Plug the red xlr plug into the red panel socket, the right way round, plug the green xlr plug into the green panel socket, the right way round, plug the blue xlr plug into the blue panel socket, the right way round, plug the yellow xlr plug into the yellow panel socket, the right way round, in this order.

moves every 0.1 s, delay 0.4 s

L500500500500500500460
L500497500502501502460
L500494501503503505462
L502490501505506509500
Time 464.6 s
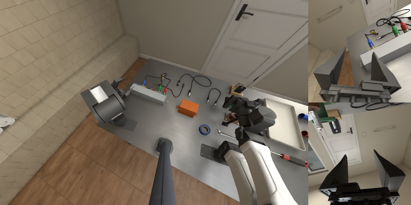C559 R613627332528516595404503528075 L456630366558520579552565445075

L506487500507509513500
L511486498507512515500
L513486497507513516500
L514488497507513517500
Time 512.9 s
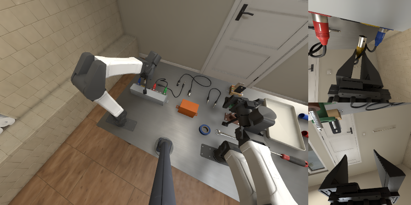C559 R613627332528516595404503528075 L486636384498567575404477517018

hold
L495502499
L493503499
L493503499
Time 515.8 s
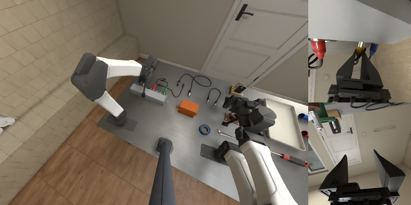C559 R613627332528516595404503528075 L483641382496569572404478516018

L467554432468506515500
L455566412458506519500
L445573395449506523500
L438577381443505526500
L437574382443505527500
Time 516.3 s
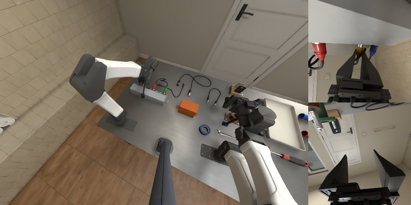C559 R613627332528516595404503528075 L484642380498569572404478518018

L439570388446504526500
L455554421462503520500
L474533458480502513500
L488506489496500506500
L498484512508498500500
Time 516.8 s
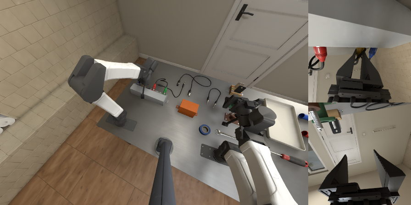C559 R613627332528516595404503528075 L484644378499571571404479520018

L503477518511497497500
L506476519512498496500
L504486510507499498500
L501498501502500500500
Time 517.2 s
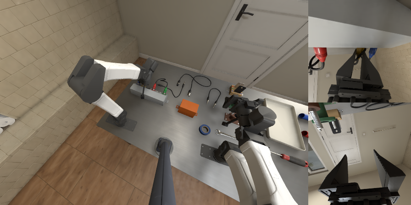C559 R613627332528516595404503528075 L483642380497567574404478517018

L499500501501500500500
L498499501
hold
L499499500501500501500
hold
L498499501
L497503498498500501500
L490520481487501505500
L483539461473502509500
L475551439464504512500
L467561418458505515500
L456570402453506518500
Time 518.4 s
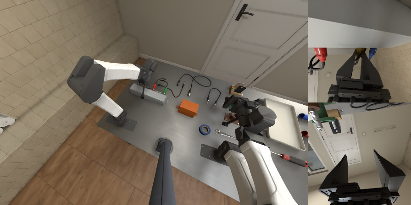C559 R613627332528516595404503528075 L483642380498568574404478517018

L447577388448506521500
L445577387448507522500
L447575394451507522500
L461558427464503518500
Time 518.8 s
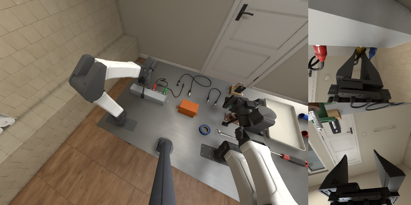C559 R613627332528516595404503528075 L484643379499572569404479519018

L478536464478500512500
L490511494493497506500
L499488515507495501500
L503480520511495498500
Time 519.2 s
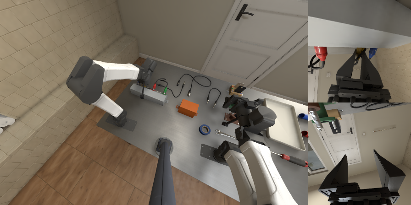C559 R613627332528516595404503528075 L484643378501569572404481520018

L504478521511496497500
L503488512506497498500
L501499502500499499500
L500501501499499500500
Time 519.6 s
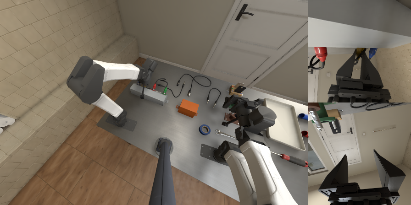C559 R613627332528516595404503528075 L483642380498567575404478517018

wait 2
L489521479487501506500
L478540456475503511500
L466554434465504515500
L455566413457505519500
